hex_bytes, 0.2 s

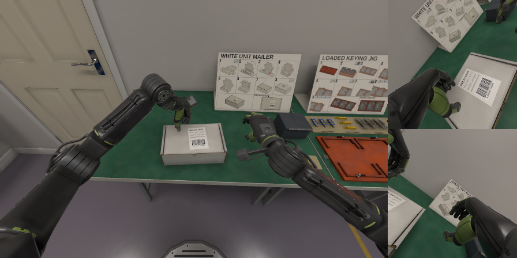R 203 436 405, -5 81 59, -4 -59 81, 43, tips 15 18 124, 21 76 125, 4 76 125, -13 76 122, -27 78 109. L -45 447 441, 0 99 -13, -44 -12 -89, 41, tips 14 -18 124, 22 -75 126, 4 -72 125, -12 -72 121, -28 -76 110. Base. Head 0 47. Camera 584, 0 73 68, 100 0 0

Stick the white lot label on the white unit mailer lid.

7FD8018048008008008D38008008008008008008008008008008008008008008006BF9407B68C47DD8A594980080080080080E803800800800800800800800800800800800800800800
